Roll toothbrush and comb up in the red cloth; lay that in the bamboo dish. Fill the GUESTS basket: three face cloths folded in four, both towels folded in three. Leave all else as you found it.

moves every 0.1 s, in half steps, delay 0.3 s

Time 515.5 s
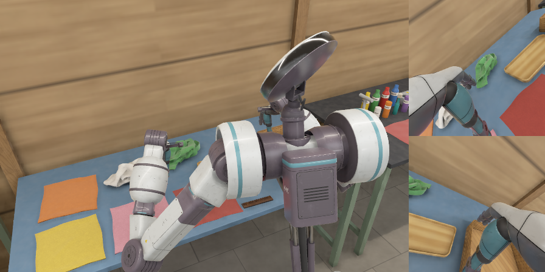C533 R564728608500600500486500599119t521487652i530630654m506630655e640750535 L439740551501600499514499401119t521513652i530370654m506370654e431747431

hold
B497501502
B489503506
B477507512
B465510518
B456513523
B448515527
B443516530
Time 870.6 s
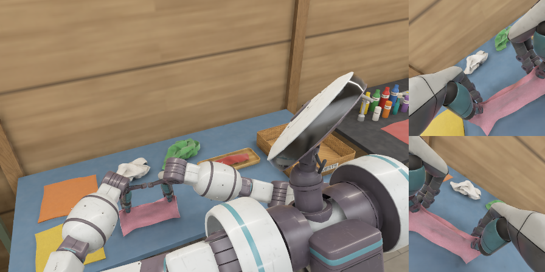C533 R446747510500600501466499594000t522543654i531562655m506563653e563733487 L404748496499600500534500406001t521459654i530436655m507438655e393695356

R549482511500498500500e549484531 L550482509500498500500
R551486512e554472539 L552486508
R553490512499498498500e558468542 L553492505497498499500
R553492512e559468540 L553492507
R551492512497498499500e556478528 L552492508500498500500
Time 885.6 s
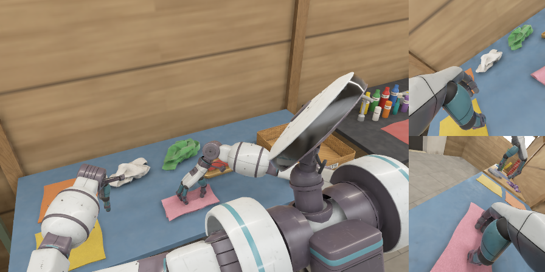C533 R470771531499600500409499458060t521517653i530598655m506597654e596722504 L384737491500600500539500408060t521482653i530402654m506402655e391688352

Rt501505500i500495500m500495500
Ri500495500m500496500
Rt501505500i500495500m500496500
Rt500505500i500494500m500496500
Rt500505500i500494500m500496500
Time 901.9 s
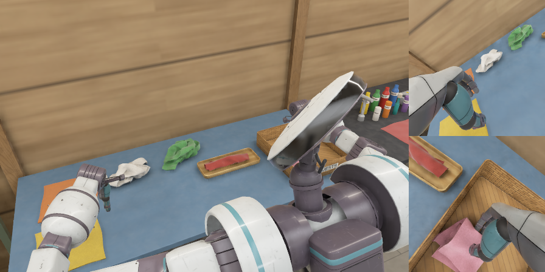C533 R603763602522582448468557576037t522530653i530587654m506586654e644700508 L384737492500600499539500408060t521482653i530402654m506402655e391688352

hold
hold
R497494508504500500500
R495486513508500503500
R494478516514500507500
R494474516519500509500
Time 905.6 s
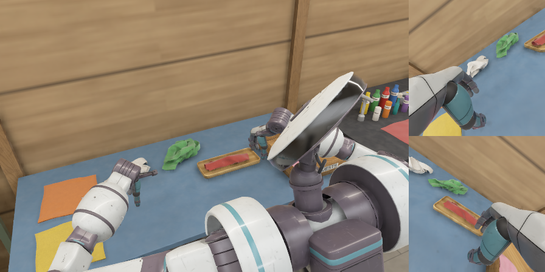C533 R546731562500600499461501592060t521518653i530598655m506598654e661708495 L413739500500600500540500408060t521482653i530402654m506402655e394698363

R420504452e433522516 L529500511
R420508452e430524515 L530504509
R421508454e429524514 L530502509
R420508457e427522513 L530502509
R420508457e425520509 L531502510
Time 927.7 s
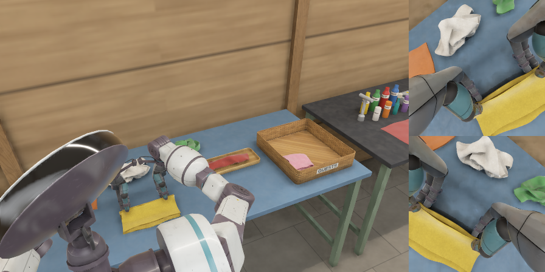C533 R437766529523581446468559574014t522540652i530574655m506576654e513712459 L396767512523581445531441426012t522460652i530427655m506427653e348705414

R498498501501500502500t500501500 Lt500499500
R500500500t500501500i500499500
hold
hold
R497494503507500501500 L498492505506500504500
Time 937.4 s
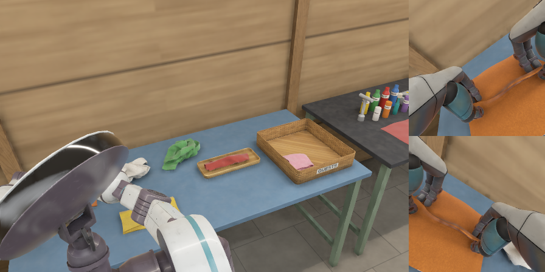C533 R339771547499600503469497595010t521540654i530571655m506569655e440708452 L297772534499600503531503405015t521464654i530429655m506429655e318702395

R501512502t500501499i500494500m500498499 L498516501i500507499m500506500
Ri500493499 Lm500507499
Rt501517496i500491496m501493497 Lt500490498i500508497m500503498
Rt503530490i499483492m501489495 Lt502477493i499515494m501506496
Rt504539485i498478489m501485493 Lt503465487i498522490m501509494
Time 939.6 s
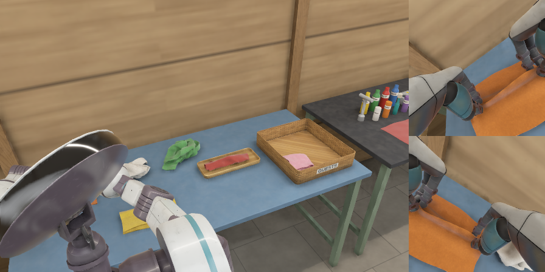C533 R340762546500600501468499595000t522544654i532565655m503562655e443706454 L297763533500600501531501405000t522459654i529440654m507438654e314699393

R511444475e524488516 L510442469495498498500
R513452466495498498500 L517452460495496498500
R519464459495496498500 L520464452495496498500
R522476451495496498500 L523476444495498498500
R524484446495498498500 L524482441494498496500
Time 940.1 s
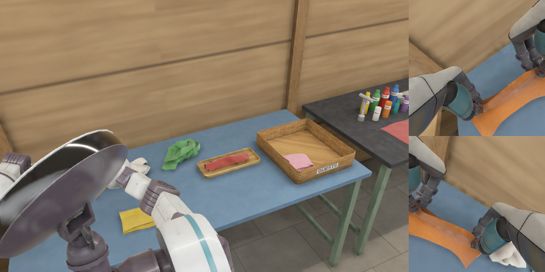C533 R342745541501600498467502594000t523544654i532565655m503562655e449703458 L299746527500600498533498406000t522459654i529440654m507438654e306693388

R523484444495498498500 L526486440
R526486445494498496500 L526486440495500498500e471496458
R525490443 L525490439493500499500e473494459
R525492443495498498500 L525492439495498498500e476496460
R524496441495498498500 L527496438495498498500
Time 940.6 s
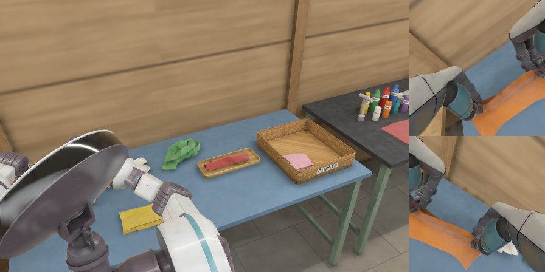C533 R348737528502600495464505593000t523544654i532565655m503562655e459708459 L306738512502600495536495407000t522459654i529440654m507438654e297693376

R526496440495498498500e530516500 L527496438495498498500
R527498442494498496500 L527498438494500496500
R527500442 L528500440494500496500
R524502441495500498500 L525502439
R524502441493500499500 L525502439495498498500
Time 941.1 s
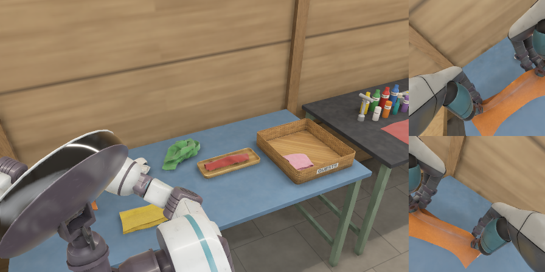C533 R355735512503600492463508593000t523544654i532565655m503562655e468714458 L313736495503600492537491408000t522459654i529440654m507438654e290693364

R526502440495498498500 L527504438e484494463
R526504440495498498500 L527506438495500498500
R526506440e521516493 L527506438495500498500
R524504441495500498500m503488494e521514493 L528506440495500498500
R526508440494500496500 L525508439495500498500
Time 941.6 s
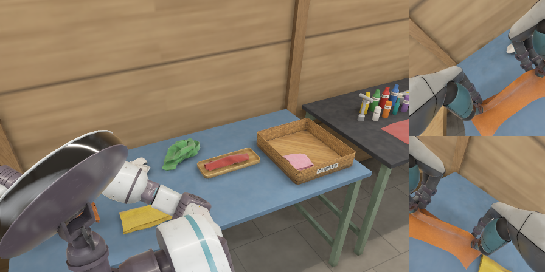C533 R362735496504599489462512592000t523544654i532565655m503562655e476720456 L321736478504599489538488408000t522459654i529440654m507438654e285693352

R526510440 L525510439495500498500
R525510443497498497500 L525510443495500498500
R522510446495498498500 L523510448
R518510457 L520510456
R514510468 L514508468497500499500
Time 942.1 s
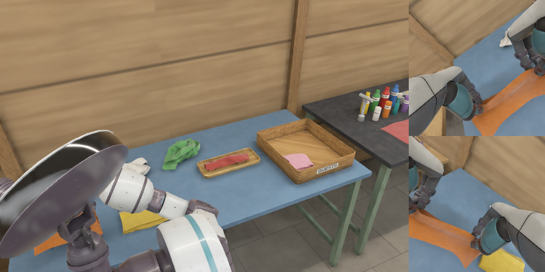C533 R369736479506599486462515591000t523544654i532564655m503561654e482725453 L328738461505599486538485409000t522459654i529440654m507438654e282693341

R507504482 L508506479
L503504492497500499500
hold
R500502500
R502500499499500498500
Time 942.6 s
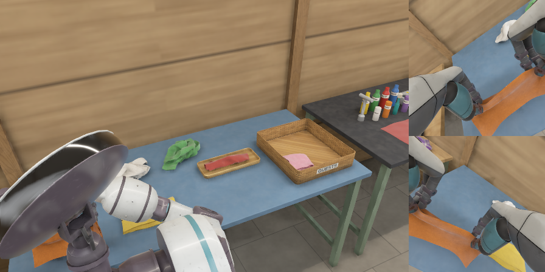C533 R374738469506599485462516591000t523544654i532564655m503561654e485730450 L332740451506599485538484409000t522459654i529440654m507438654e281693335

R502500499
hold
hold
hold
hold
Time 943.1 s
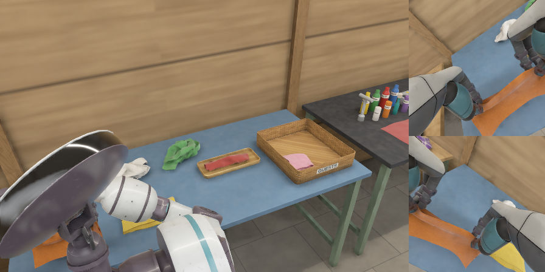C533 R374738469507598484462517591000t523544654i532564655m503561654e485730450 L333740451506598484538483409000t522459654i529440654m507438654e281693335

hold
hold
hold
R499508503496500500500 L498508501497498497500e501496506
R498518505492500497500 L499518503492498497500
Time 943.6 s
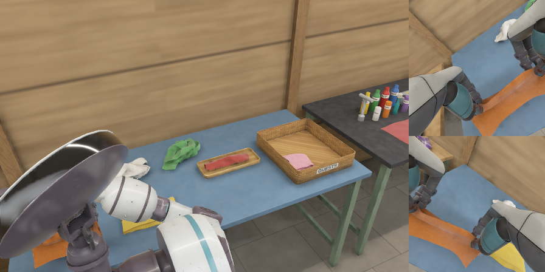C533 R374738469507598484462517591000t523544654i532564655m503561654e485730450 L333740451506598484538483409000t522459654i529440654m507438654e281693335

R497526508489500496500 L497524508489500496500
R495528513487500495500e494498501 L495528513486500493500
R493528518484500494500 L491530519483500492500
R491526524482500493500 L491528524482500493500
R490526526482500493500 L487526525482500495500
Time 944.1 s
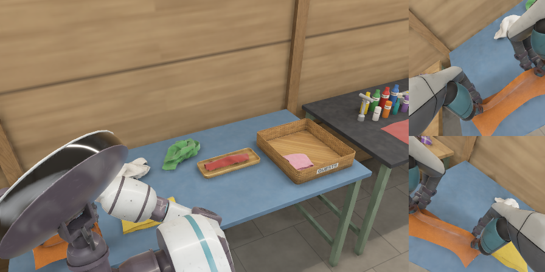C533 R374742469509597479462523590000t523544654i532564655m503561654e484730450 L333743451509597479538477410000t522459654i529440654m507438654e281694337

R488522527484500494500 L486522528484500494500
R489520529487500495500 L487520530486500493500
R489518529487500495500 L487520530487500495500
R489518529489500494500 L489520529488500497500
R487520530489500496500 L487520530489500496500
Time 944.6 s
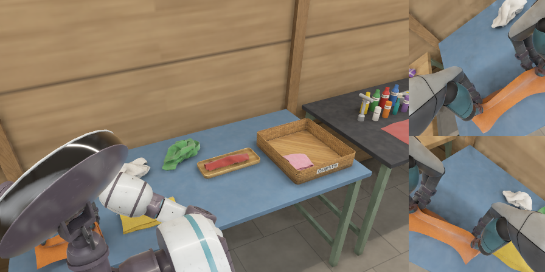C533 R371749475515592464464539585000t523544654i532564655m503561654e478729450 L330750457516592464536460415000t522459654i529440654m507438654e285696348

R487520530490500498500 L486520528489500496500
R489520529492500497500e487474515 L488520527492500497500
R490522526492500497500e491464524 L488522527492500497500
R490522526492500497500e488470516 L488522527492500497500
R490524526492500497500e485474515 L490524526493500499500
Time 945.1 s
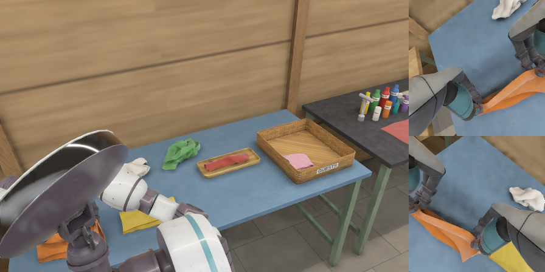C533 R368754482520586453466551579000t523544654i532564655m503560654e471726451 L327755465520586453534449421000t522459654i529440654m507438654e290699358

R488520527495500498500e488468518 L490522526495500498500
R490522526495500498500e488466518 L489524525495500498500
R490520526495502498500e488466516 L487520525495500498500
R491520524e484476509 L490520522496500500500
R492520521498500501500 L491520519496500500500
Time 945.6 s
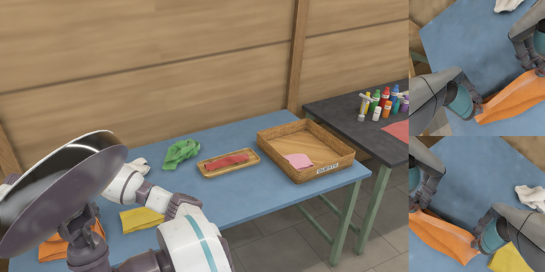C533 R365760489523581447468558575000t523544654i532564655m503560654e467717456 L324761472523581447532442425000t522459654i529440654m507438654e295700368

R494514516498500501500 L494514516
R497512512 L494512511
R498504505500500500500
hold
hold
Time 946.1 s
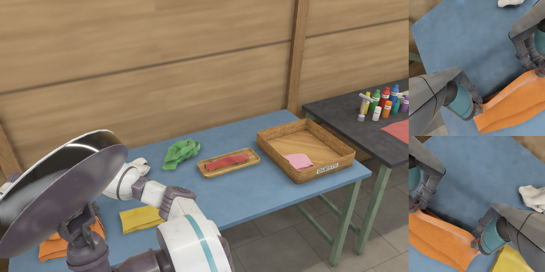C533 R363765495524579443469562572000t523544654i532564655m503560654e462711458 L321766477524578443531438428000t522459654i529440654m507438654e300701375

hold
hold
hold
R499500503t503533487i497480491m503492496 L499500503t503467488i499518492m499507496
R498500505503500501500t501515494i498496497m502504499 L498500505503500501500t501484494i500497500m499495499
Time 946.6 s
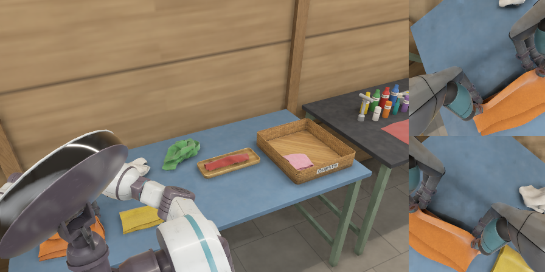C533 R362766496524579443469562573000t523544654i532564655m503560654e462711458 L321767478524579443531439428000t522459654i529440654m507438654e300701376

R499498507505500502500t499494499i499515500m501516501 L498498505505500502500t500504499i500483501m499482501
R499498507505500502500t500486500i500520500m500522500 L496498506505502502500t499511500i500476502m500477502
R497498508505500502500t500483500i500520499m502521499 L497498508505502502500t500514500i500477499m500482500
R497498508505500502500t500489500m501513499 L498498510505500502500t500510501
R498498505505500502500i500503500m501504500 L499498507t500503500i500495499
R497498503t500500501 L500498504503500501500
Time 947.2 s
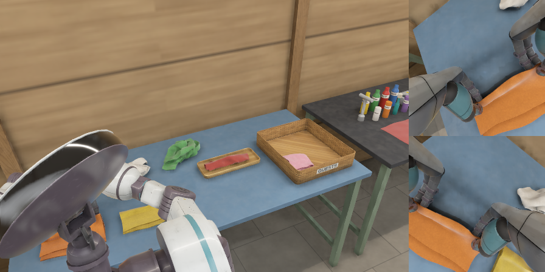C533 R362766497523581445469559574014t521540653i530576655m505574655e462711458 L320767479523581446531441426016t522461653i530427656m506423655e300701375

Lt500499500i500501500m500500501
Li500501500
R500500500t500501500
Lm500501500
L498500501502500499500
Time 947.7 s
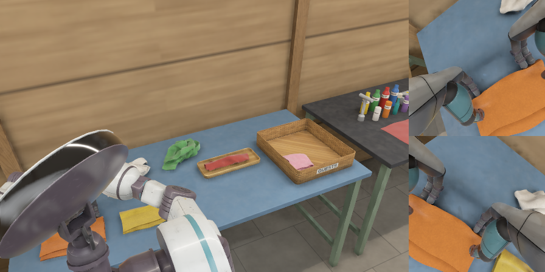C533 R361765499522583448468556576036t521529653i530586655m506586654e462711458 L320766481522583448532444424036t521470653i530414655m506413654e300701375

R498492505505500502500 L495492504507500501500
R496484511513500505500 L495484509511500506500e485490487
R495474513518500507500 L494474511517500508500e480486480
R496472511521500508500 L494468511522500510500
R498466505525500511500 L496464506526500510500
R501466497525500511500 L499464498526500510500
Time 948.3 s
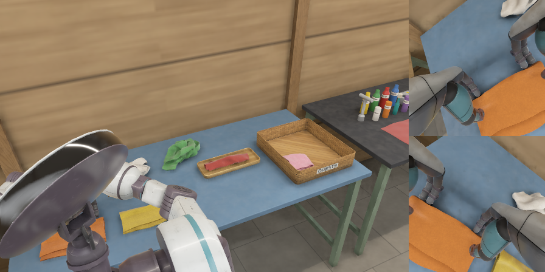C533 R361764500520585452467552579035t522530654i530586655m506586654e464711459 L319765482520585452533448421035t521470653i530414655m506414655e298700374

R503466497522500510500 L502466495524500509500
R500466496521500508500 L502466495521500508500
R501476497516500506500e524494505 L500476496516500506500
R501484497511500504500 L501482497511500504500
R500490500505500502500
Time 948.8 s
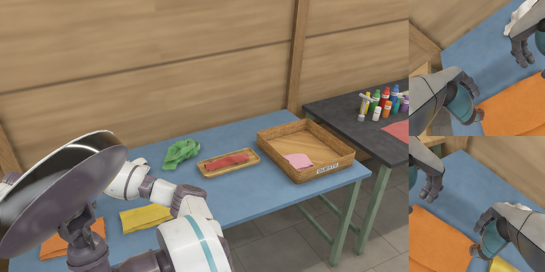C533 R360755502512595472463530588035t522530654i530586655m506586654e473712461 L318756484511596473537470412035t521470653i530414655m506414655e292698364

hold
hold
hold
R498498496502492504500t500499500i500501500m500501500 L490494491503500501500t500501500i500499500m500498500
R497496488502484505500t500495500i500504500m500505500 L476488480505500502500t500505500i500495500m500495500
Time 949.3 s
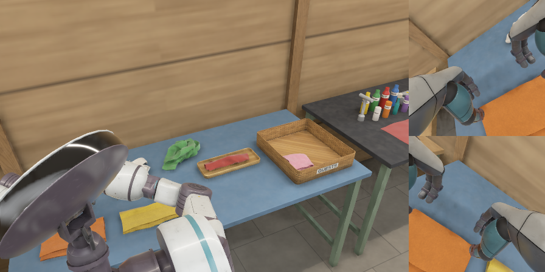C533 R360751502508598481462521590035t522530654i530586655m506586654e477711461 L318752484508598481538479410035t521470653i530414655m506414655e290698359

R495494483504478505500t500492500i500508500m500508500 L466482471505498502500t500508500i500492500m500492500
R492492482505474507500t500489500i500510500m500510500 L459480466507498501500t500511500i500489500m500490500
R492492482504470509500t500489500i500511500m500511500 L455480463508500503500m500492500e474480446
R493494479504468509500t500489500i500510500m500510500 L457482462508500503500
R491496480504468509500 L458480464505500502500
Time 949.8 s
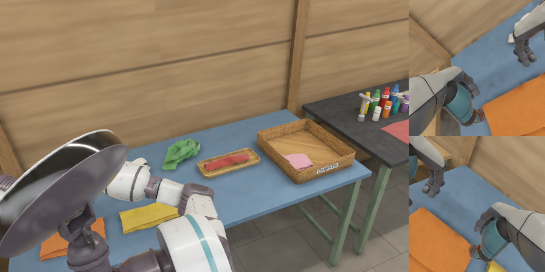C533 R359750500508598484452518586043t521526654i530590655m506590654e479711461 L314750481507598484539482409044t521474653i530410655m506410655e287697354

R491498480503468507500 L460482463505500502500
R491498480503468507500 L461482467505500502500
R491498480502468505500e515496504 L464484468505500502500
R490500482502468505500e511494504 L467486469505500502500
R490500482502468504500 L471488469
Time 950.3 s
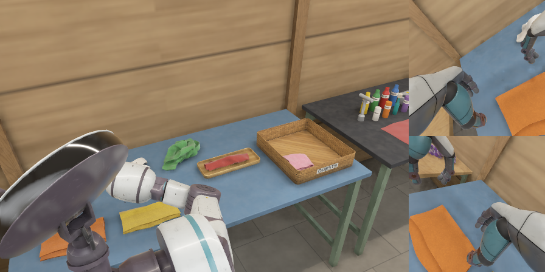C533 R356748495504599491428509569070t521513654i530603655m506603654e485713461 L302745471504599491539490409059t521482653i530402655m506402655e281692339

R492502482502468504500 L474488470503500501500
R490502482502466504500 L475490472503500501500
R491504484502466504500 L478490475503500501500
R489504485502468504500 L479490477503500501500
R489506485501468502500 L479492477503500501500
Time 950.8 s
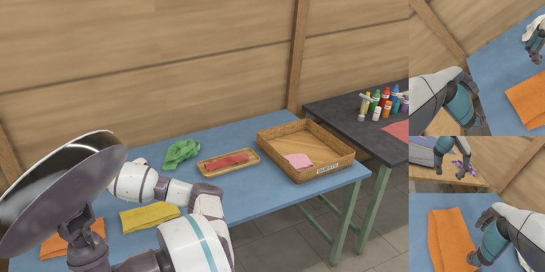C533 R354748490502600495410504543070t521512654i530603655m506603654e487712462 L293741462502600495539494408060t521482653i530402655m506402655e278688327

R490506482501468502500 L481490476503500501500
R491508484501468502500 L481490476503500501500
R491510484501466502500 L483492477503500501500
R489510485501466502500 L482494475e495480469
R489512485501468502500 L481494476502500499500
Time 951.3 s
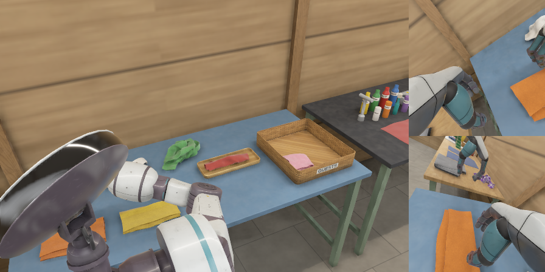C533 R351750485501600498401501513070t521512654i530603655m506603654e486711462 L287738456501600498539498408060t521482653i530402655m506402655e276685318

R489516485501468502500 L478494475
R489524485501468502500e478500499 L479498472501500502500
R490536487500472500500 L480496474
R492544491500478500500 L482498479
R495546493499486498500 L486500484
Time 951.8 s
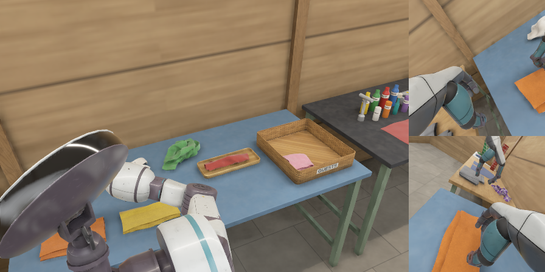C533 R348753481500600500402500481070t521512654i530603655m506603654e481712461 L282736449501600500539499408060t521482653i530402655m506402655e275681310

R497536497499494498500 L492500491
R499520498500498500500
hold
hold
R500500500
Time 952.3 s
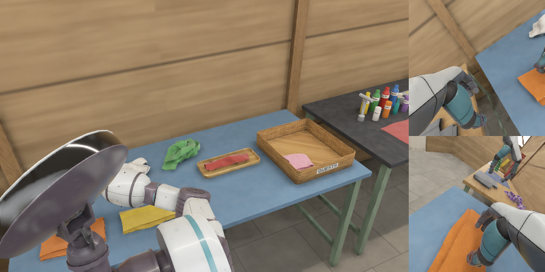C533 R346764479500600500407500464070t521512654i530603655m506603654e476714459 L277736444500600500539500408060t521482653i530402655m506402655e275678304

R500504500
R498518501498500501500
R498532501
R500526500
hold
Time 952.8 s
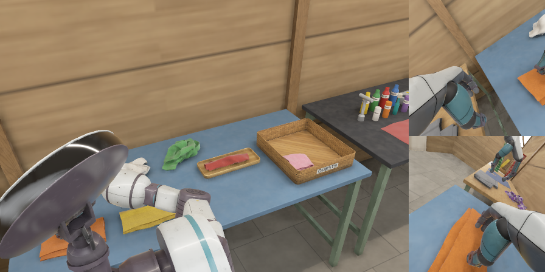C533 R346765479500600500407500463070t521512654i530603655m506603654e476715459 L277736444500600500539500408060t521482653i530402655m506402655e275678304

hold
hold
R500502500
R500506500
R500508500
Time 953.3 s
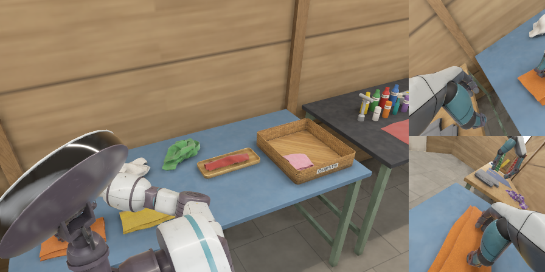C533 R346769479499600499407499463070t521512654i530603655m506603654e476717458 L277736444500600500539500408060t521482653i530402655m506402655e275678304

R500510500
R500510500
R500512500
R500514500
R500512500t500501499
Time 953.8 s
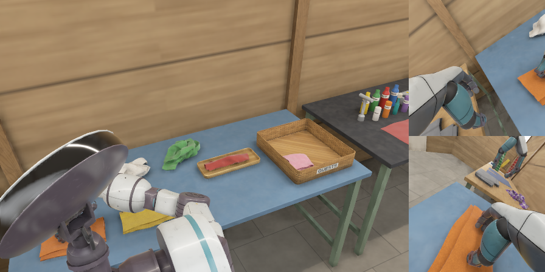C533 R346771479499600499407499463070t521512654i530603655m506603654e475718457 L277736444500600500539500408060t521482653i530402655m506402655e275678304

hold
Rm500501501
hold
Ri500501500
Rt500502501m500502501
Rt500504501i500499500m500499501
Rt500507501i500496500m500495500
Rt500506500i500495500
Ri500495500m500495500
